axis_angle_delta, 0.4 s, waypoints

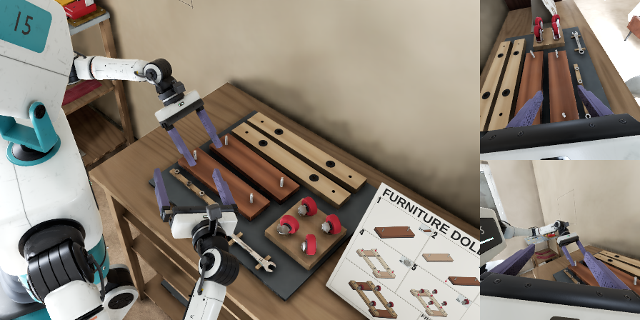R 352 -68 255, 15 99 -7, 94 -16 -29, 128. L 472 131 93, 23 -64 -73, -94 -33 0, 90. Base. Camera 130 -770 1076, 31 61 -73, 90 -44 1

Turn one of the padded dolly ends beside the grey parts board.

left position: 2.1 -6.1 -3.4
base: 0.0 0.0 0.0
